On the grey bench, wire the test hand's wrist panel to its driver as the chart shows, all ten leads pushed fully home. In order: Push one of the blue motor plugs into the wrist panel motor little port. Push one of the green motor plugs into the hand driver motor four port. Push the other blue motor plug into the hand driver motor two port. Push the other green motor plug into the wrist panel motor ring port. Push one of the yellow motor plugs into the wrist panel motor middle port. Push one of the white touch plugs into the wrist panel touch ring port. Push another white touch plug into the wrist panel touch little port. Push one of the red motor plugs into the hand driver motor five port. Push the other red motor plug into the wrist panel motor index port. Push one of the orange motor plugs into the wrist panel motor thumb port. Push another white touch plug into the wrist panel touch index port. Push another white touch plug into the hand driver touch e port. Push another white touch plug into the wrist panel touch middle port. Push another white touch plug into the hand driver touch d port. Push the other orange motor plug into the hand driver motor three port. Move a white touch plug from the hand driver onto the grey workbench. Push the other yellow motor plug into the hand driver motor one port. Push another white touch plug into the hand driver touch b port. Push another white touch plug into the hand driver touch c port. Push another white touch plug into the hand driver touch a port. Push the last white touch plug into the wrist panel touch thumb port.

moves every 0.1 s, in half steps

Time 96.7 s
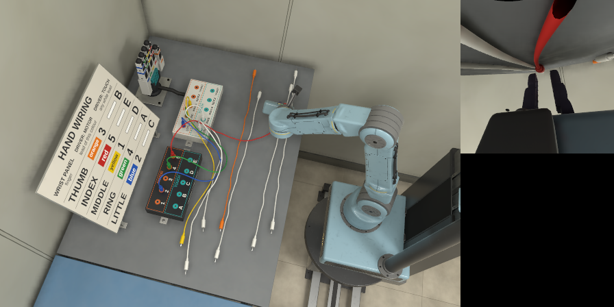C565 R556823452522564574404500528019e604741383

R499516498e497504511
hold
hold
R500502500498500501481
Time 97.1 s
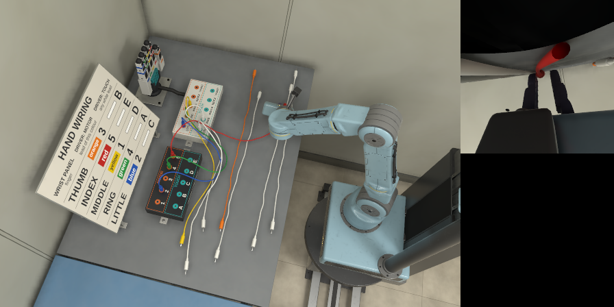C565 R556824452521564574404500528019e603742385

hold
R500500500500500500500
hold
hold
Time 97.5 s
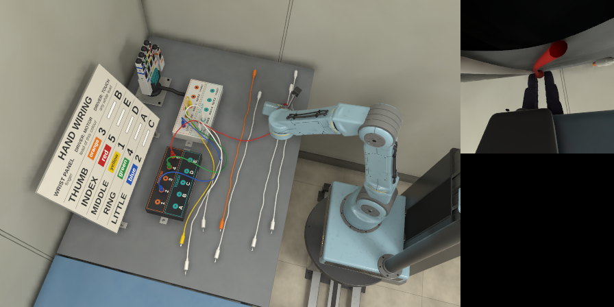C565 R556824452521564574404500528010e603742385

hold
hold
hold
R498474501497506506500
R493450499491514516500
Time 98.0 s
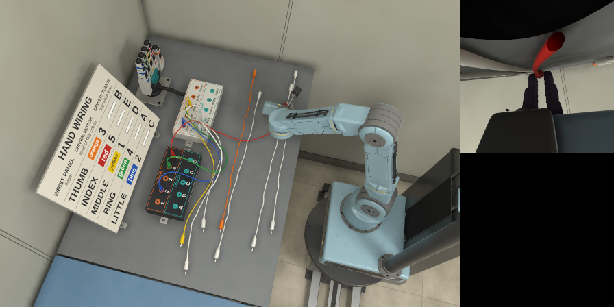C565 R556824452522565573404499529010e604741384

R472442499486522528500
R445450500483528535500
R426460502480532538500
R420470503481534540500
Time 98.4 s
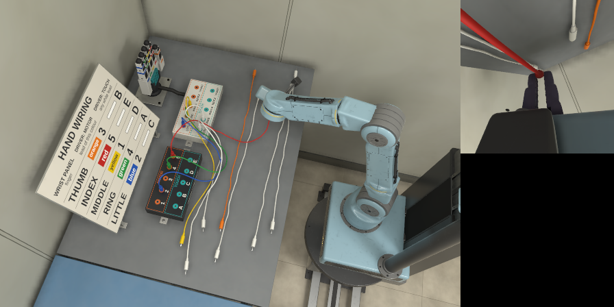C565 R547812452518576562413483546010e604742385

R415474504481534540500
R414472502481532540500
R415472504481532540500
R415474504481532540500
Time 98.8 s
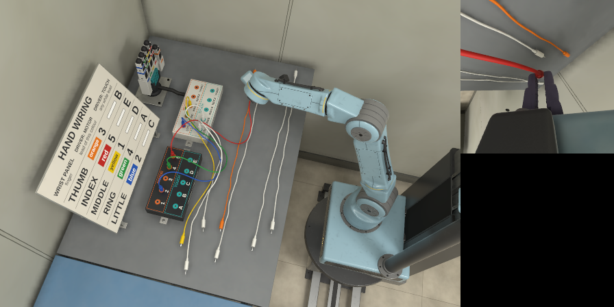C565 R527805453505589545439467572010e595746392

R413478504481532540500
R413482504481532540500
R413488504481532540500
R413494504481534540500
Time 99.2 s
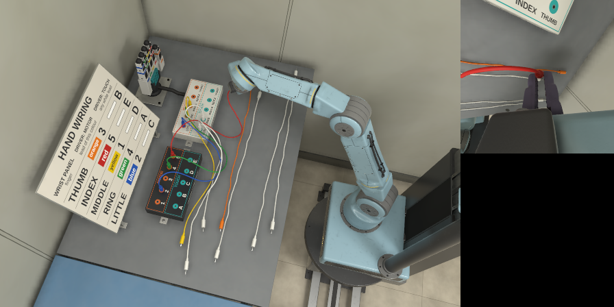C565 R507801454487593533470464589010e586752398

R413498504481534540500
R413500504481532540500
R411500504482532542500
R411498504482534542500
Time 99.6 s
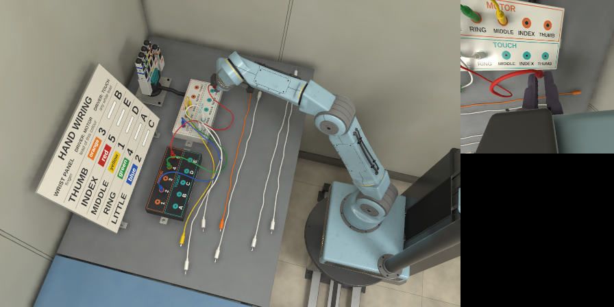C565 R488801455467591526503473596010e578759403

R412498505482534542500
R419502506481532540500
R440516503483530539500
R466530501484526534500
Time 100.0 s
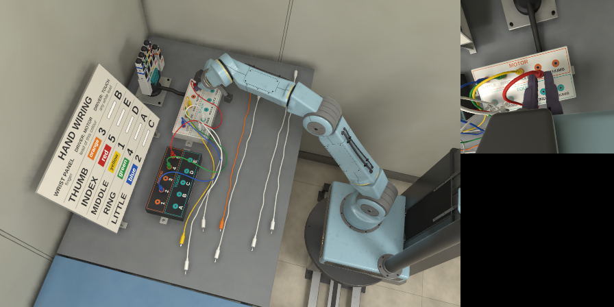C565 R472802456448581525532492594010e571765406

R487536501490518524500
R496538500496508509500
R500522500
hold
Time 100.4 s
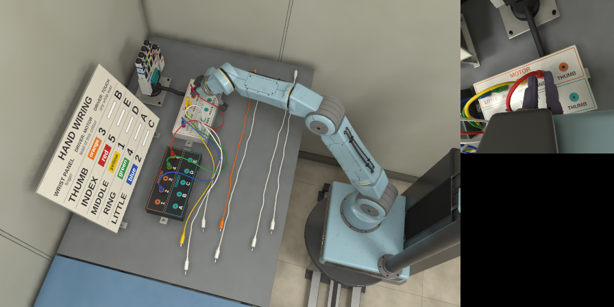C565 R470809456441577526541500591010e573764406

R502500499
hold
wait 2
R500506500
R502510499
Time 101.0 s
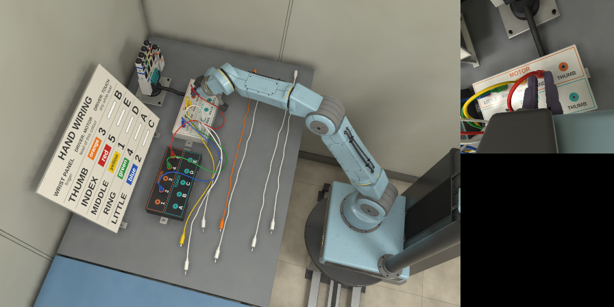C565 R470809456441577526541500591010e573764406

R502512499498500501500
R500510500
R501512502
R500512500
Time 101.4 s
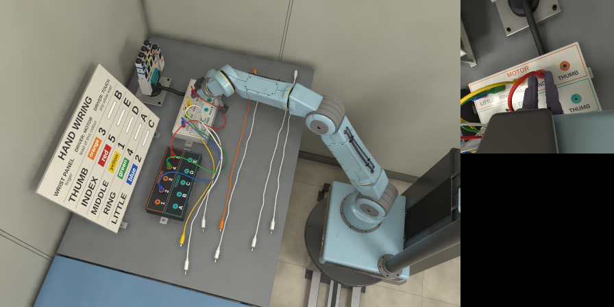C565 R470812456441577525540501591010e573764406

R500514500
R498520501
R498524501
R498528501
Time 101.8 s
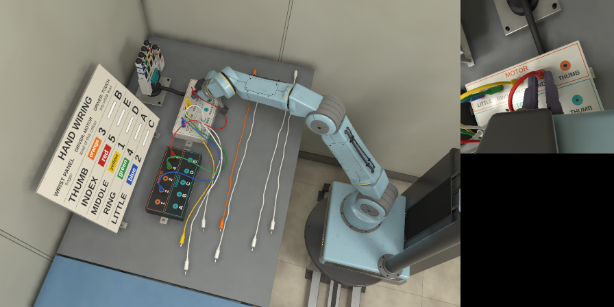C565 R470813456440576526541501591010e573764406

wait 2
R498518501
hold
R498516501
R500508500
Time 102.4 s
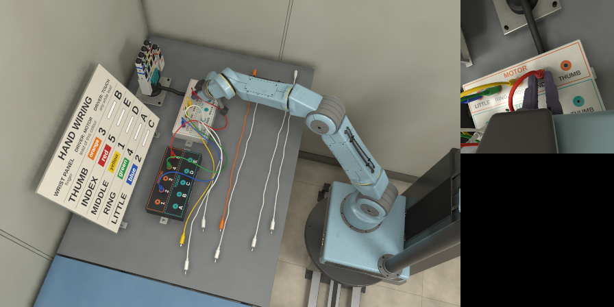C565 R470814456440576526541501591010e573764406

R500500500
R502498499
hold
hold
R502498499500500500510
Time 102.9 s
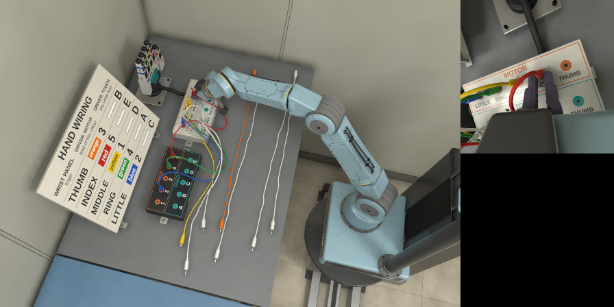C565 R470814456441577525541501591010e573764407

R502498499500500500508
hold
hold
R500498500
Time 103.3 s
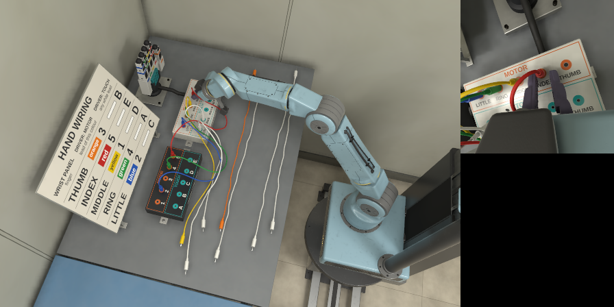C565 R470814456441577525540501591018e573764406

R500496496
R505486493
R518470490
R532462487503494494500
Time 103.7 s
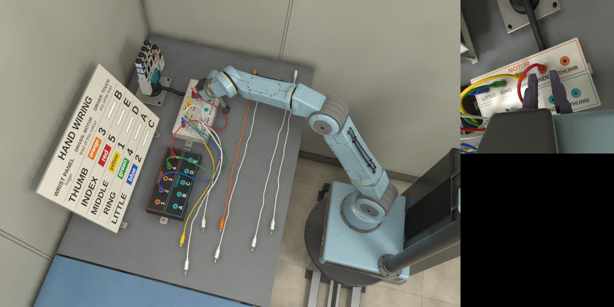C565 R473809454441577525540500592018e575762405

R544464480509486484500
R551474485515478473500
R554484495518470467500
R551496510518468463500
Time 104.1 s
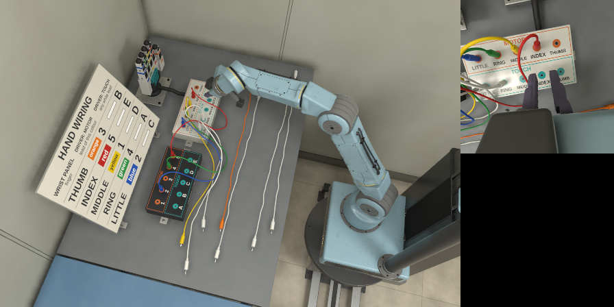C565 R484804452453585525521483596018e580757402

R549500523520468462500
R547502531521468463500
R549504535520468462500
R548502533520468462500
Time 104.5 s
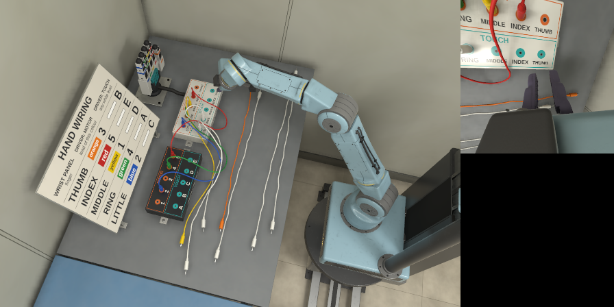C565 R494805459472592529490467594018e581757404

R547502531518468463500
R548500533519468464500
R548502533521468463500
R547502531520468462500
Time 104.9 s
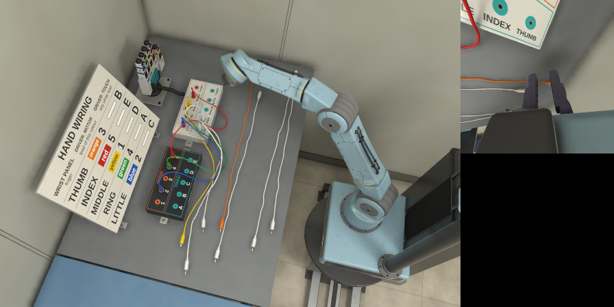C565 R505805466490592537458462582018e581758405

R547502531520468462500
R545504532521468463500
R544502530521468463500e511492499
R542504530521468463500
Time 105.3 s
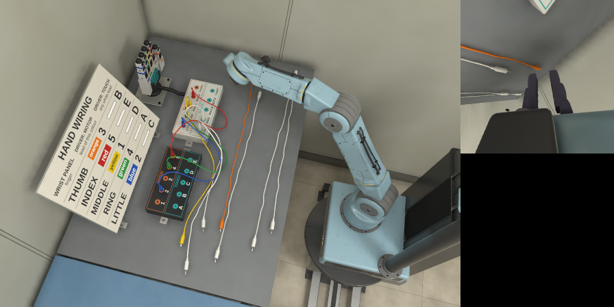C565 R513805471503587548433466566018e582756404

R544502530521468463500
R543502529519468464500
R542502531519468464500
R539510529521468463500
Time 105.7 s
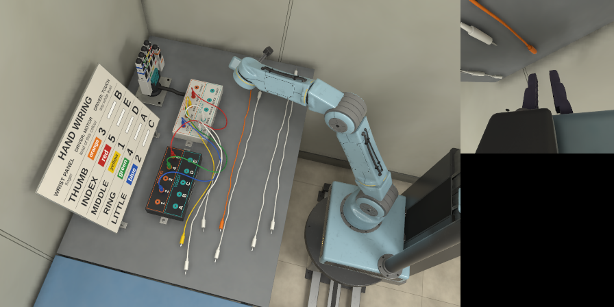C565 R524806479513576564410482539018e585754402

R531520524519470464500
R522534515517474468500
R509542509512480477500
R501534502508486486500
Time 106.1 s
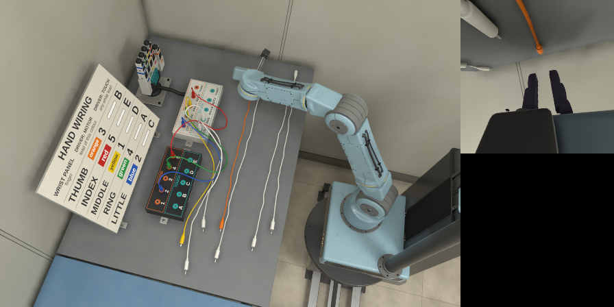C565 R528813482515565574402499521018e585753401

R500518500503494494500
hold
hold
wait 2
R502510515
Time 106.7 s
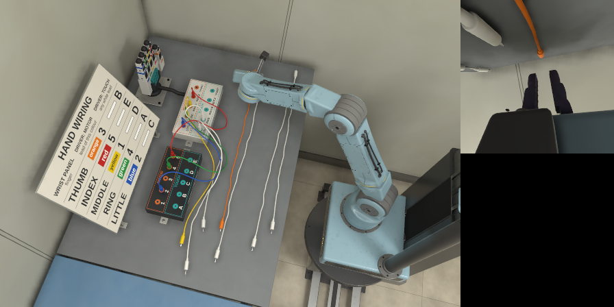C565 R528815482514564575402500519018e585753400

R502522529500502500500
R503530535
R503528530
R505526525
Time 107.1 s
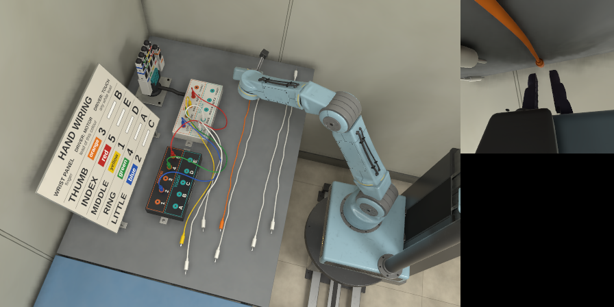C565 R529821489515564575402500520018e582757405

R503522514
R501522506
R499520503
R500512500
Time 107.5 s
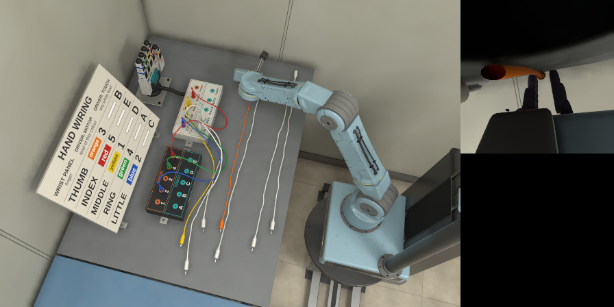C565 R529825490515564575402500520018e581758407

hold
R500502500
R500502500500500500481
hold
hold
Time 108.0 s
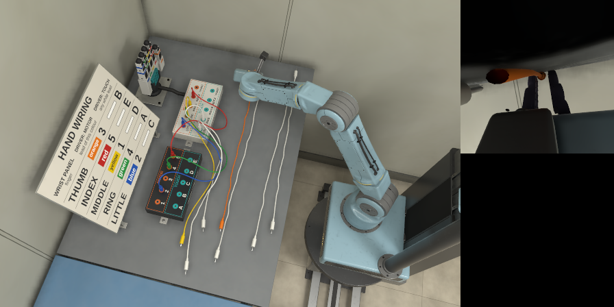C565 R529825490515564575402500520016e581758406

hold
hold
hold
hold
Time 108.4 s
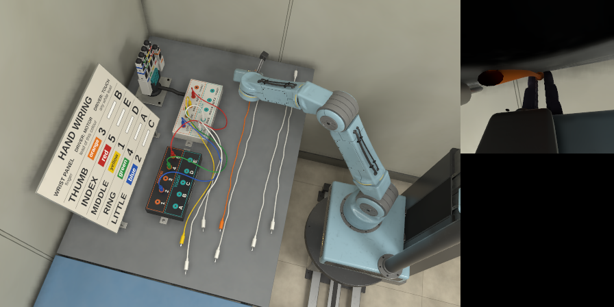C565 R529825490515564575402500520010e581758406

hold
R500478500497506506500
R497454499492514514500
R484442493487522526500
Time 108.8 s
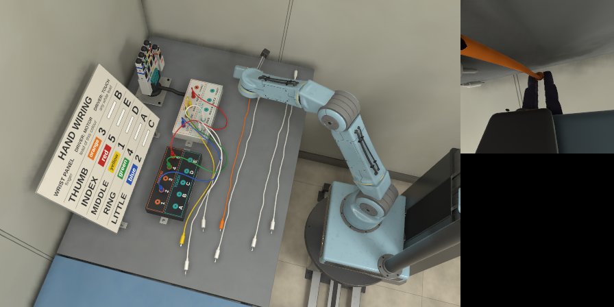C565 R529820490516567573403496525010e582757406

R469448485482528533500
R457458480481530536500
R452470479481530536500
R449474478481532536500
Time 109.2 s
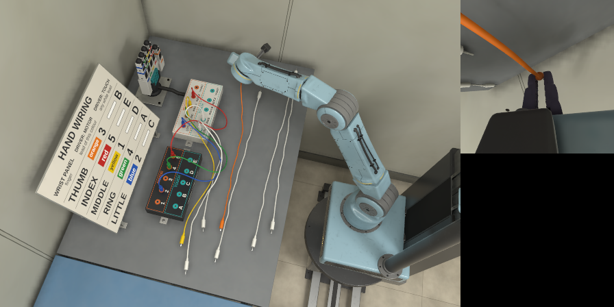C565 R520811486511579560415476547010e581759408

R449474478481532536500
R448474476481530536500
R449474478481532536500
R447474479479532537500
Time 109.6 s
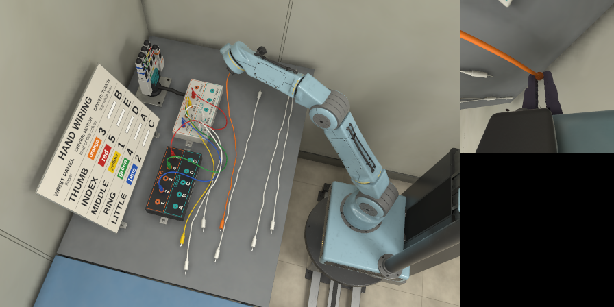C565 R510806482503588548434465567010e576764411

R446478477479532537500
R447482479481532536500
R446488477482532537500
R447494479481530536500
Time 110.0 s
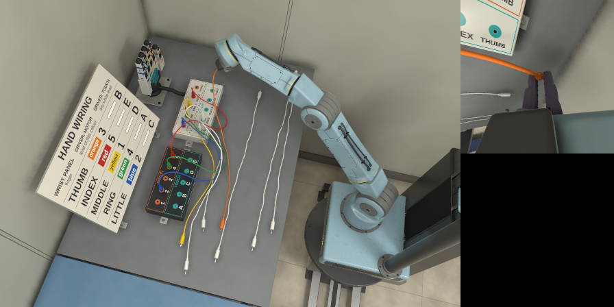C565 R497801477486593535467462587010e571770414

R447496479480532538500
R445500480481532536500
R447496479482532537500
R445500480481530536500
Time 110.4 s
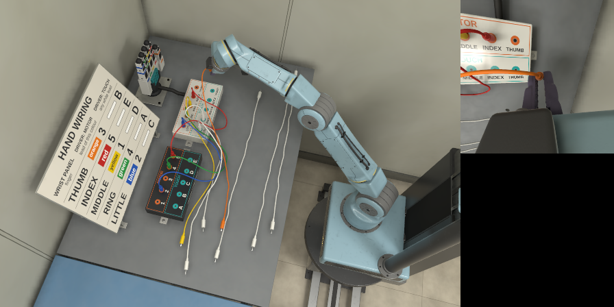C565 R485801472468591528499470596010e569772415

R447498479482530537500
R447502479481530536500
R453502480481532536500
R465518487483530535500e521480500
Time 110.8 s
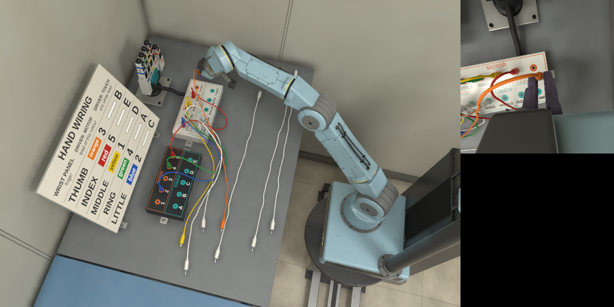C565 R475801468452584525524485596010e569771414

R482530492485526531500
R495534498492516518500
R497534499497506506500
R501522502
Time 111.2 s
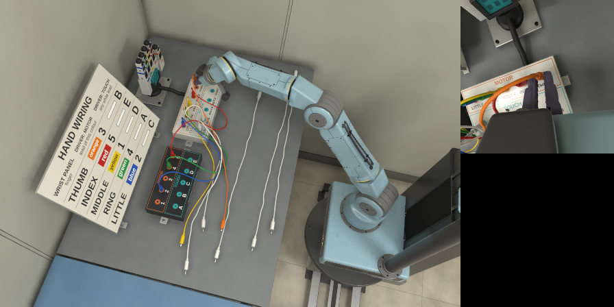C565 R471808467442577526541500591010e573768414

hold
hold
hold
hold
R499506498
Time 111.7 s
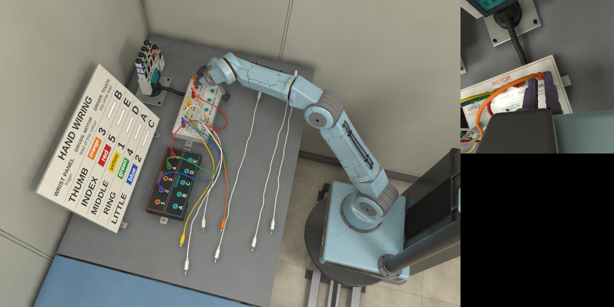C565 R472809467442577526541500591010e573768414

R501510497
R502512499
R500510500
R498512501
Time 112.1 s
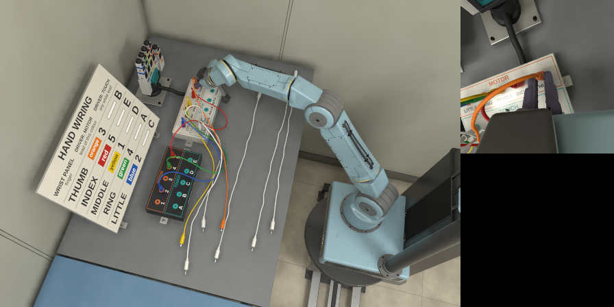C565 R472812467442577526541500591010e574768414

R500514500
R500516500
R498520501
R498526501
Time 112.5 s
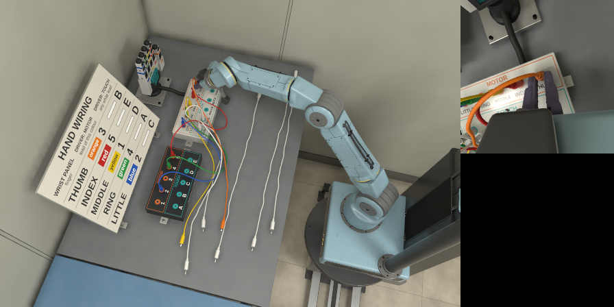C565 R472813466441576527541499591010e574768414

R496528502
R496528502
hold
hold
R498508501
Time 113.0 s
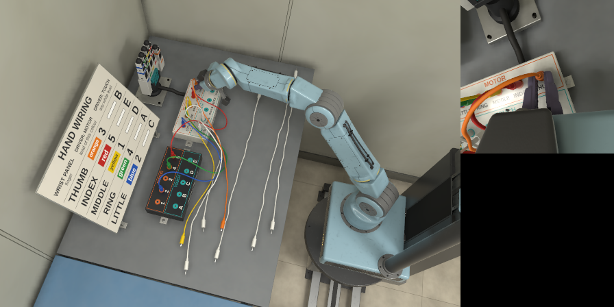C565 R472814467441576527541499591010e574768414

R500498500
R500496500
hold
hold
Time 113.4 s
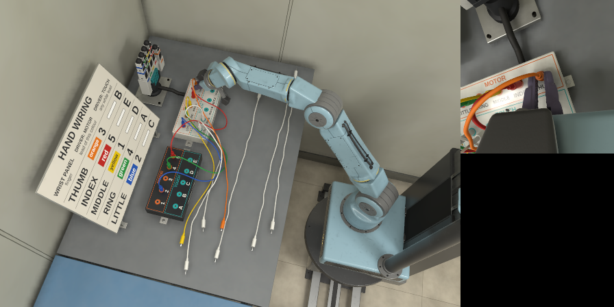C565 R472814467442577526541500591010e573768414

R500496500501500502510
R500496500501500502509
hold
hold
hold
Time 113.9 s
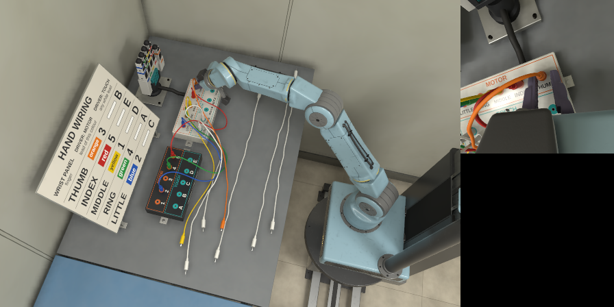C565 R472814466441576527541500591019e574768414

R500500496
R507488492
R517470489
R532460487503494494500
